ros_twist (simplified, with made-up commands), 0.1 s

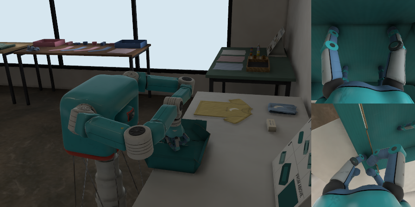R 396 -104 99, 1 7 -100, 90 43 3, 4, tips 0 2 123, 19 0 91, 0 20 91, -19 0 91. L 339 88 12, 0 0 -100, -69 72 0, 126, tips 0 73 123, 73 0 123, 0 -73 123, -73 0 123. Base. Camera 689 -1294 781, -28 89 -35, 96 28 -4

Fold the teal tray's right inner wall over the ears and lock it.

right_twist: {linear: {x: 0.004, y: 0.019, z: -0.030}, angular: {x: 0.00, y: 0.00, z: 0.00}}
right_gripper: {position: 0.007}
right_thumb: {thumb_x: 0.000, thumb_y: 0.000, thumb_z: 0.000}
right_index: {index_x: 0.000, index_y: 0.000, index_z: 0.000}
right_middle: {middle_x: 0.000, middle_y: 0.000, middle_z: 0.000}
right_ring: {ring_x: 0.000, ring_y: 0.000, ring_z: 0.000}
left_twist: {linear: {x: 0.000, y: 0.000, z: 0.000}, angular: {x: 0.00, y: 0.00, z: 0.00}}
left_gripper: {position: 0.117}
left_thumb: {thumb_x: 0.000, thumb_y: 0.000, thumb_z: 0.000}
left_index: {index_x: 0.000, index_y: 0.000, index_z: 0.000}
left_middle: {middle_x: 0.000, middle_y: 0.000, middle_z: 0.000}
left_ring: {ring_x: 0.000, ring_y: 0.000, ring_z: 0.000}
cmd_vel: {linear: {x: 0.000, y: 0.000}, angular: {z: 0.00}}
